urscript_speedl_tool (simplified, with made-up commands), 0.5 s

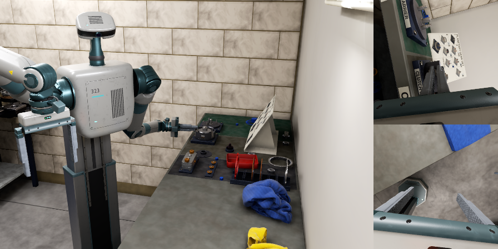R -395 465 933, 0 100 0, -75 0 -66, 128. L 66 820 2187, 100 7 2, 7 -100 -7, 7. Base. Camera 880, 0 34 94, 100 -1 0

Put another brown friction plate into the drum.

right: speedl(in_tool([-0.001, 0.000, 0.000, 0.00, 0.00, 0.00]), a=5)
right: rq_move(0)
left: speedl(in_tool([0.030, 0.154, -0.031, -0.23, -0.36, 0.36]), a=5)
left: rq_move(217)
set_base([0.000, 0.000, 0.000])
